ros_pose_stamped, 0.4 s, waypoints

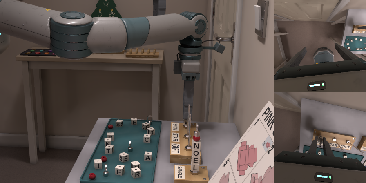R 728 -377 69, 0 0 -100, -14 -99 0, 22. L 691 -3 314, 0 0 -100, 0 -100 0, 128. Camera 485 -1440 468, 8 95 -29, 100 -9 0
right_pose: {position: {x: 0.7281, y: -0.3766, z: 0.0687}, orientation: {x: 0.997, y: -0.072, z: 0.001, w: 0.001}}
right_gripper: {position: 0.0220}
left_pose: {position: {x: 0.6907, y: -0.0034, z: 0.3138}, orientation: {x: -1.000, y: -0.001, z: 0.001, w: 0.001}}
left_gripper: {position: 0.1280}

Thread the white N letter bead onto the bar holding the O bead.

right_pose: {position: {x: 0.7257, y: -0.3760, z: 0.0787}, orientation: {x: 0.997, y: -0.072, z: 0.000, w: 0.001}}
right_gripper: {position: 0.0283}
left_pose: {position: {x: 0.6908, y: -0.0034, z: 0.3137}, orientation: {x: -1.000, y: -0.001, z: 0.001, w: 0.000}}
